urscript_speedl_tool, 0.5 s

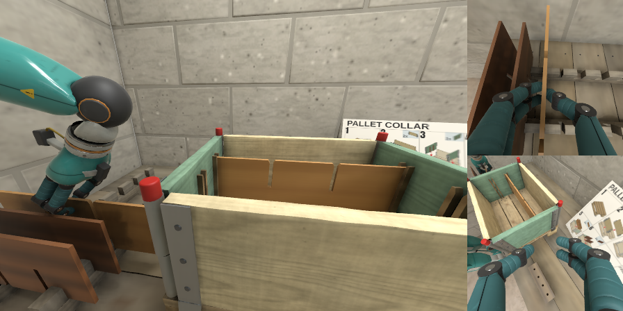R 454 -22 183, -52 74 42, 62 0 78, 34, tips 0 -26 145, 12 25 147, -12 25 147. L -327 197 264, -58 81 8, 15 1 99, 0, tips 0 7 145, 12 -10 146, -12 -10 146. Base. Head 3 20. Camera 1077, 0 34 94, 100 0 0

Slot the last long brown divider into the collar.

speedl(in_tool([0.000, 0.000, 0.000, 0.00, 0.00, 0.00]), a=5) # right
rq_move(185) # right
set_thumb([0.000, 0.000, 0.000]) # right
set_index([0.000, 0.000, 0.000]) # right
set_middle([0.000, 0.000, 0.000]) # right
speedl(in_tool([0.091, -0.002, -0.126, 0.11, 0.01, 0.02]), a=5) # left
rq_move(255) # left
set_thumb([0.000, -0.008, -0.007]) # left
set_index([0.000, 0.007, -0.005]) # left
set_middle([0.000, 0.007, -0.005]) # left
set_base([0.000, 0.000, 0.000])
set_head([0.00, 0.00])
